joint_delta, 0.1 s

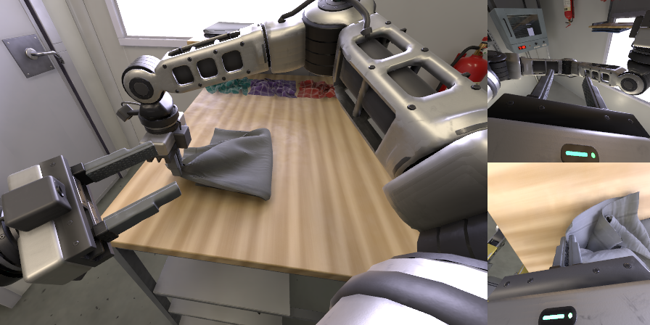R joints 109 26 -114 89 104 -76 8, 492 -121 871, 5 -5 -100, 76 -64 7, 4. L joints 52 43 -62 132 -70 15 124, 314 -64 1029, 2 -99 10, 96 5 29, 56. Torso joints 308. Base. Head -34 40. Camera 110 -48 1191, 63 -43 -64, -56 -83 0

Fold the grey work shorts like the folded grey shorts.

R484481488511466523541502 L500500500500500500499500 B500500500
